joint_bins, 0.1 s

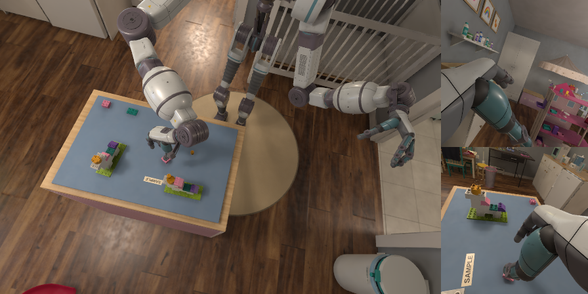R joints 93 19 -90 79 53 -115 165, 788 -105 113, 26 -7 -96, -23 -97 1, 34, tips 21 20 153, 22 95 154, 9 54 92. L joints 26 15 68 122 65 -80 15, 470 639 322, 79 -43 -43, -60 -69 -41, 119, tips 21 13 152, 30 -130 154, 6 -130 154. Torso joints 521. Base. Camera 1041 195 1022, -40 -8 -91, -43 90 11

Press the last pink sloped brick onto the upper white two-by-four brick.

127 127 127 126 130 129 129 74 128 128 128 128 128 128 128 128 128 128 128 128 128 128 128 128 255 128 128 128 128 128 128 128 128 128 128 128 128 128
